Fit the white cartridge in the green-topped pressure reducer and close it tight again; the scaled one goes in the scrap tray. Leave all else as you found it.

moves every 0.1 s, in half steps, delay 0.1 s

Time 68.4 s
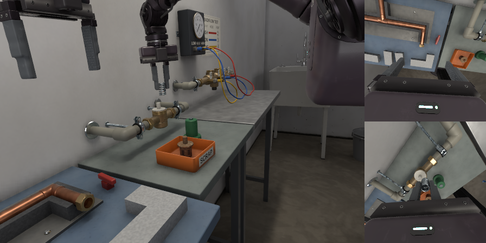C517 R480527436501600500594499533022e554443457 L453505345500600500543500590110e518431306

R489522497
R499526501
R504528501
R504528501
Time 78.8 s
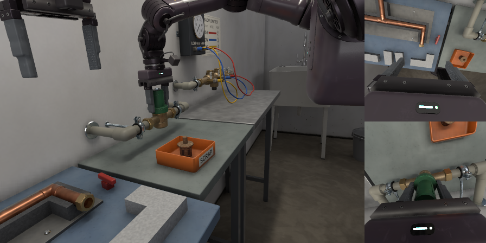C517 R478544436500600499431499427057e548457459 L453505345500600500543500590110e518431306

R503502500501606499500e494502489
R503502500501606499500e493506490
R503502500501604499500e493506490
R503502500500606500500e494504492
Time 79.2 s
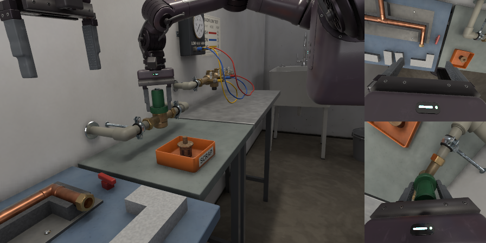C517 R478544436500600500400500499057e548457459 L453505345500600500543500590110e518431306

R503502500500606500500e494506492
R503502500499606499500e494506492
R501502499500606500500e494506492
R501500499500606500500e494508494
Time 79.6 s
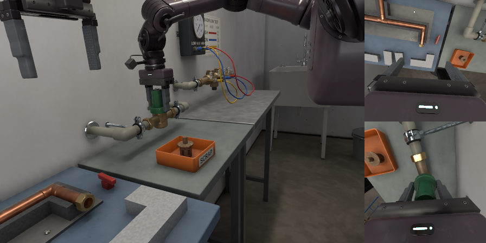C517 R478544436500600500430500571057e547457459 L453505345500600500543500590110e518431306

R501500499500606500500e496508496
R501500499500606500500e497504494
R501500499499606501500e494508497
R501500499499606501500e494508497
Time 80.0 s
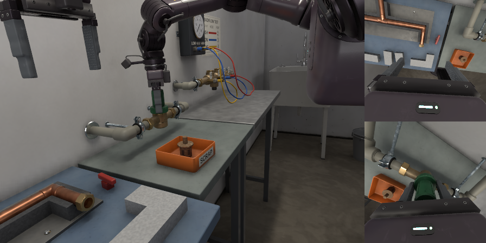C517 R478544436501600500502500600057e547457459 L453505345500600500543500590110e518431306

R503500500500606500500
R503500500501598501510e493518501
R503500500501560501500
R503500500500522500500
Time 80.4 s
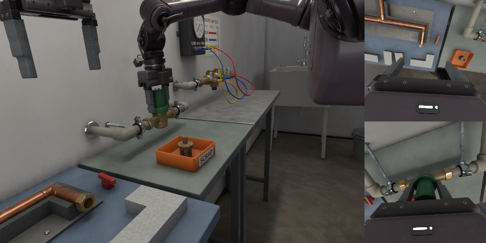C517 R478544436500600500568500573057e547460460 L453505345500600500543500590110e518431306

R503500500
hold
hold
hold
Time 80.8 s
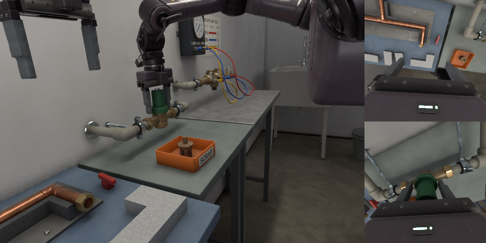C517 R477544435501600500571499570067e546460460 L453505345500600500543500590110e518431305

hold
R503498500500456500500
R503498500500410500500
R503500503500396500500e504478484
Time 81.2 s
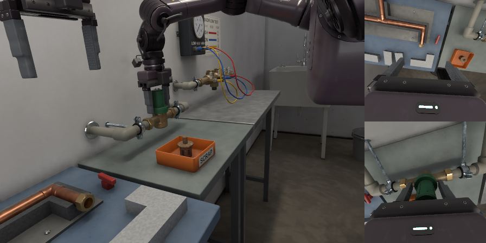C517 R477544435501600500553499585067e547460460 L453505345500600500543500590110e518430305

R504500501500396500500
R504498501500396500500
R503498500500396500500e503478480
R504498501499396499500
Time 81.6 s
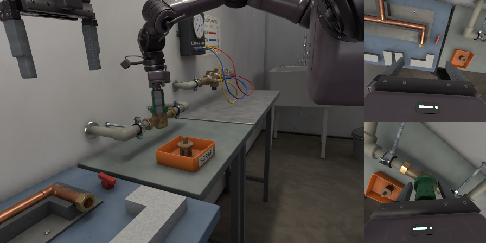C517 R478544435500600500476500597067e548454457 L453505345500600500543500590110e518431305

R504498501499396499500
R503500500500396500500e500498492
R503498500499398501500e496508499
R503498503499398501500e496506499
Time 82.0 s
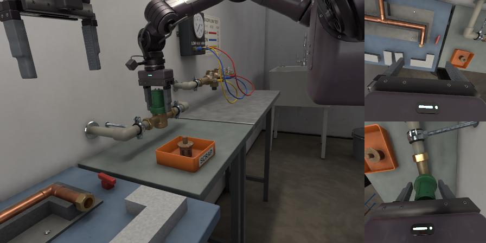C517 R478544435501600500413500550067e549450454 L453505345500600500543500590110e518431305

R503498503500396500500e497502494
R503498500500396500500e496504493
R503498500500396500500e496506496
R504498501500396500500e496504496
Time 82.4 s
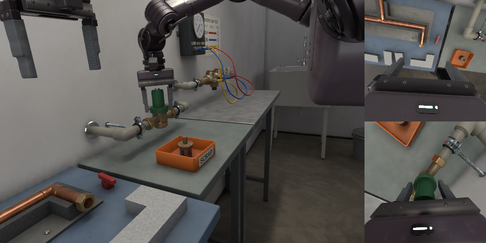C517 R478544435500600500404500473067e549450454 L453505345500600500543500590110e518431306

R504498501500396500500e497502494
R503498500500394500500e496504496
R503500500500396500500e494506494
R503500500499396499500e496506496
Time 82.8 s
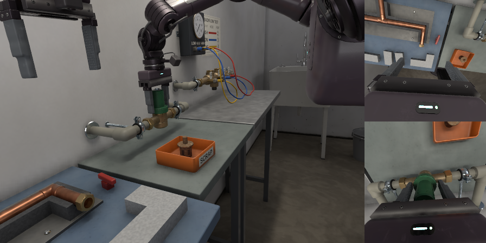C517 R478544435500600500453500412067e549450454 L453505345500600500543500590110e518431306

R504498501499396499500e497504494
R503498503500396500500e497504497
R504498501500396500500e496504496
R503498500500396500500e497502494
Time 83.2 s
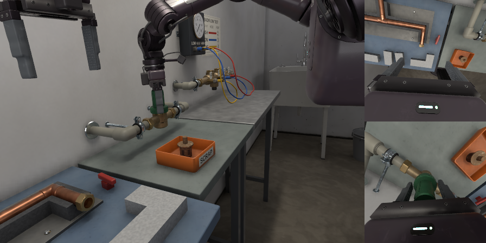C517 R478544436501600500530500405067e549450454 L453505345500600500543500590110e518431305

R503498500500396500500e497502494
R504498501499396499500e496506496
R504500501499396499500e496506496
R501500501500396500500e497506497
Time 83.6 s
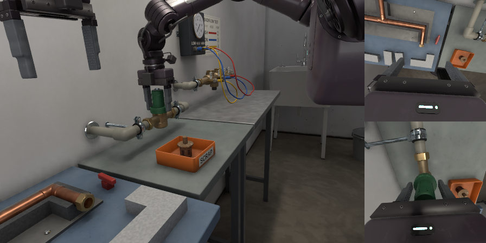C517 R478544435501600500590499456067e549450454 L453505345500600500543500590110e518431305

R501498501500396500500
R504498501499396499500e501490484
R504498501500396500500
R503498500500396500500
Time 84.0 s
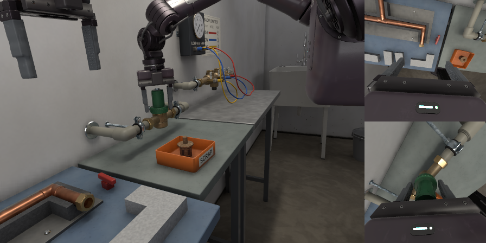C517 R478544436501600500594499534067e550448453 L453505345500600500543500590110e518431305

R503498500500402500500
R504500501500440500500
hold
hold
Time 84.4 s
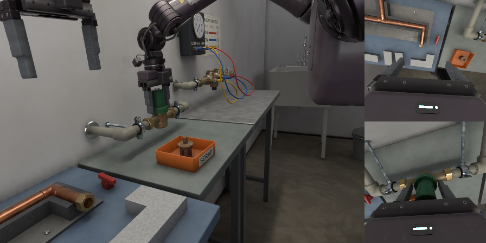C517 R478544435500600501561499579067e551444448 L453505345500600500543500590110e518431305

R503498500499500501476
R503498500
R504498501500500500500
hold
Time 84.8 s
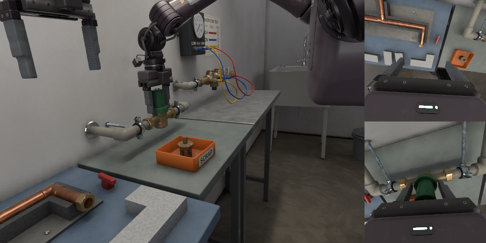C517 R478544435500600500561500579067e551444449 L453505345500600500543500590110e518431306

hold
hold
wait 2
R501498501500544500500
R501498501500590500500
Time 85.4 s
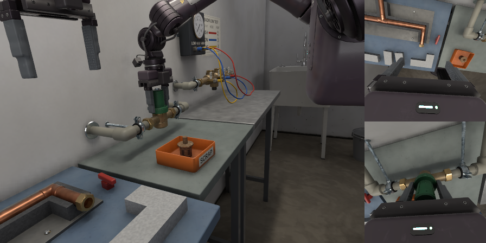C517 R478544435500600500561500579057e551444449 L453505345500600500543500590110e518431306

R501498501500604500500
R501498501500604500500
R503498500500606500500
R503498500500606500500
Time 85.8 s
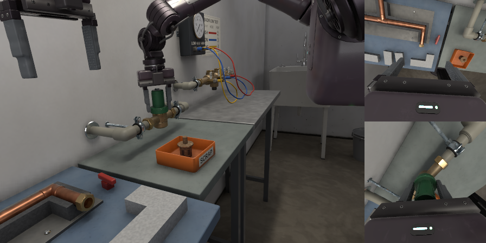C517 R478544435501600500598499518057e550448453 L453505345500600500543500590110e518431306

R503498500501604501500
R503498500501604501500
R503498500501604501500
R503498500500604503500
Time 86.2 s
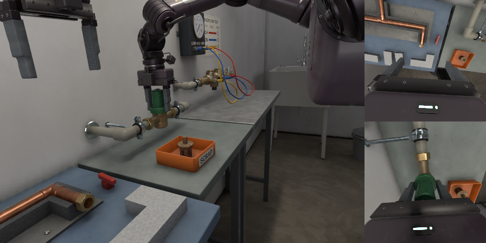C517 R478544436501600500581499442057e548454457 L453505345500600500543500590110e518431305

R503498500501604501500e494518503
R503498500501604501500e494508494
R503498500501604501500e496502493
R503498500501604501500e497500494
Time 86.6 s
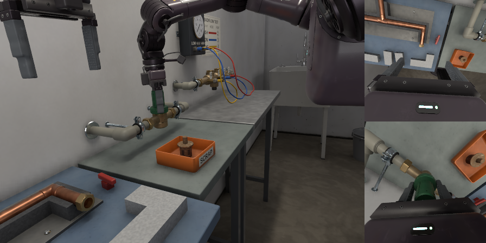C517 R478544436501600499514499401057e547457459 L453505345500600500543500590110e518431305

R503498500503604500500e496504493
R503498500503604500500e494506492
R503498500503604500500e494502489
R503498500503606500500e496500487
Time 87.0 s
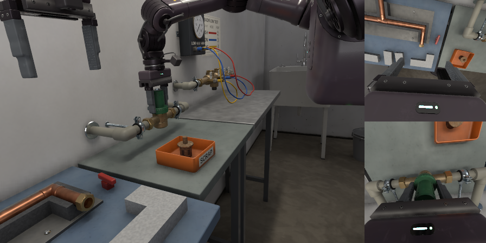C517 R478544436500600499439499421057e547458460 L453505345500600500543500590110e518430305

R503498500501606499500e496502487
R503498500501604499500e494504489
R503498500501604499500e494506492
R503498500500604500500e493504490
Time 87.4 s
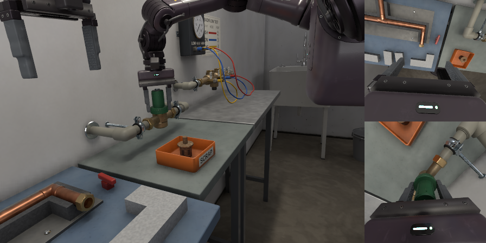C517 R478544436500600500401500489057e548457459 L453505345500600500543500590110e518431306

R503498500500604500500e496504493
R503498500500604500500e496502490
R501498499500604500500e494506492
R501498499500604500500e494506492
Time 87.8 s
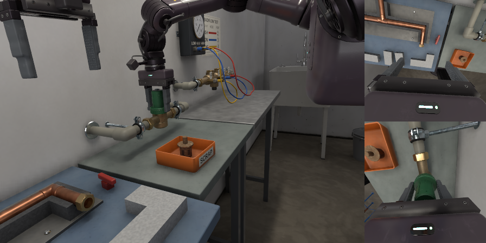C517 R478544436500600500423500564057e547457459 L453505345500600500543500590110e518431305

R501498499500604500500e497504494
R501498499500604500500e499500493
R501498499501606501500e499506499
R501498499501604501500
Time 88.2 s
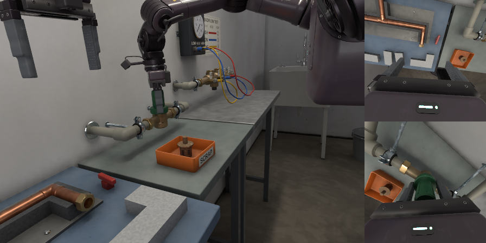C517 R478544436501600500492500600057e547457459 L453505345500600500543500590110e518431305

R501498499501604501500e492522500
R503498500501598501510
R503498500501560501500e494510497
R503498500500520500500
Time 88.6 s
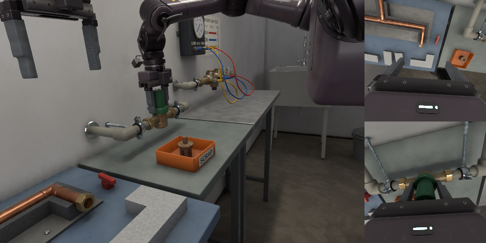C517 R478545436500600500565500576057e547461461 L453505345500600500543500590110e518431305

hold
hold
hold
hold
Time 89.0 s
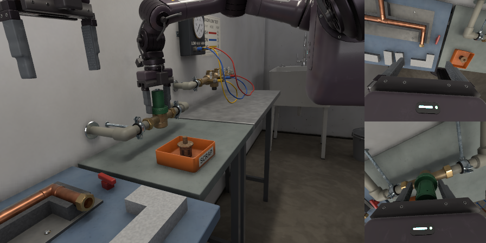C517 R477544435501600500572500570067e546461460 L453505345500600500543500590110e518431305

hold
R503498500500456500500
R503498500500410500500e500482483
R503498500500396500500
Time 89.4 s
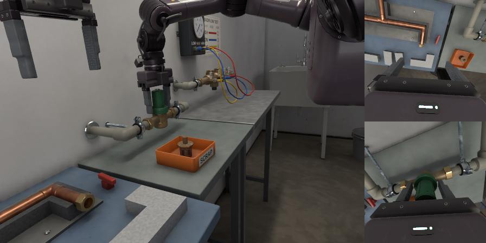C517 R478544435501600500561500579067e547460460 L453505345500600500543500590110e518431305

R504498501500396500500
R504498501500396500500e504476482
R504500501500396500500
R501498501500396500500
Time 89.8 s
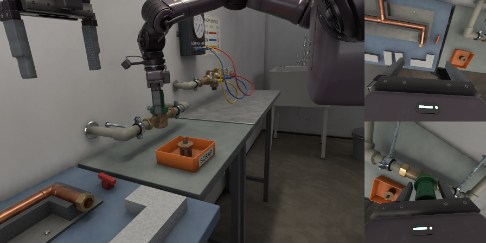C517 R478544435501600500486500599067e548455457 L453505345500600500543500590110e518431305

R503498500499396499500
R504498501499396499500e500492489
R504500501499396501500
R503500503499396501500e499502496
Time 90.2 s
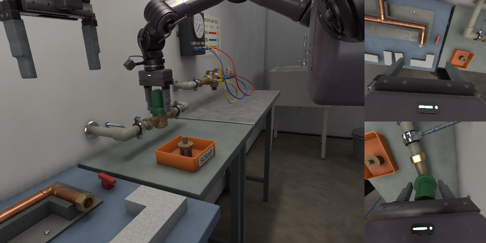C517 R478544435501600500419501558067e549451454 L453505345500600500543500590110e518430305

R503498500500396500500e494510497
R503498500500396500500e494510497
R503498500500396500500e494508497
R504498501500396500500
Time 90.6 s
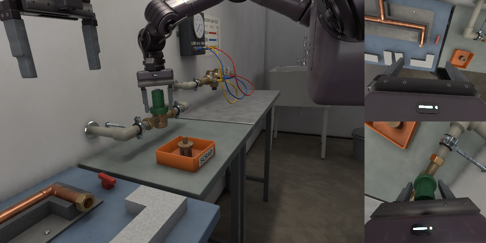C517 R478545435501600500402501482067e549450455 L453505345500600500543500590110e518431306

R503498503500396500500e497500494
R503498500500396500500e496508499
R504500501500396500500e496508499
R503498503500396500500e496506496
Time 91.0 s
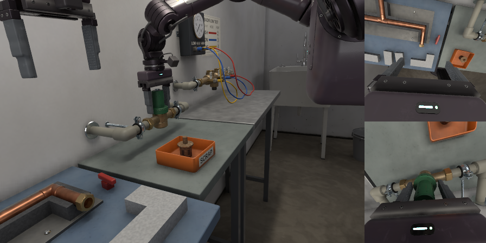C517 R478544435500600500444501417067e549450454 L453505345500600500543500590110e518430305

R501498501499396499500e497504494
R503498500499396499500e497504494
R503498500500396500500e497502494
R503498500500396500500e497504497
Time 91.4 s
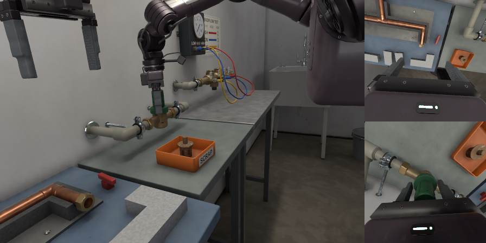C517 R477544436501600500521500402067e549450454 L453505345500600500543500590110e518431306

R504498501500396500500e497504497
R504500501499396499500e497506497
R504498501499396499500e497504494
R503500500500396500500e496504496
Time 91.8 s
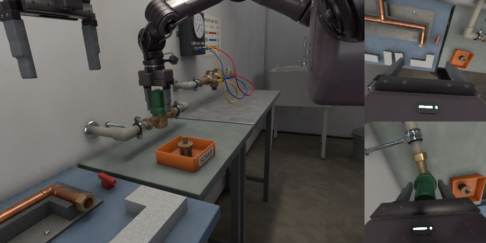C517 R478544435501600500585500447067e549450454 L453505345500600500543500590110e518431305

R503498500500396500500e496504496
R504498501499396499500
R504500501500396500500
R503500500500396500500
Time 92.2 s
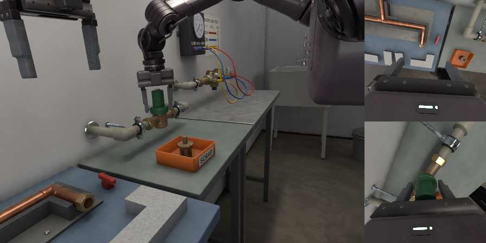C517 R478544435501600500597499524067e549449453 L453505345500600500543500590110e518430305

R503498500500404500500
R504498501500440500500
hold
R503498503
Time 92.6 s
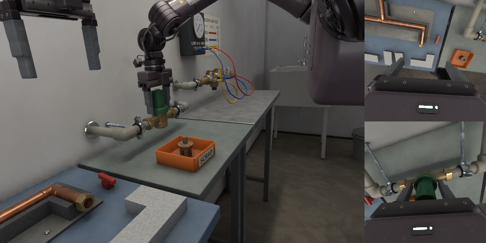C517 R478545435500600501562499579067e551444449 L453505345500600500543500590110e518430305

R503498503500500500476
hold
hold
hold
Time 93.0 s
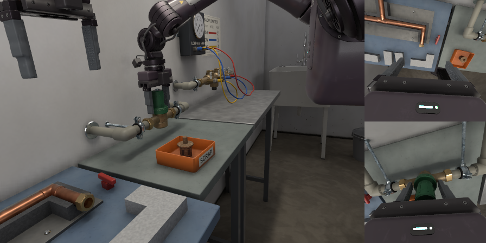C517 R478544436501600501561499580067e551444449 L453505345500600500543500590110e518430305

hold
hold
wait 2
R503498500499546501500
R503498500499590501500
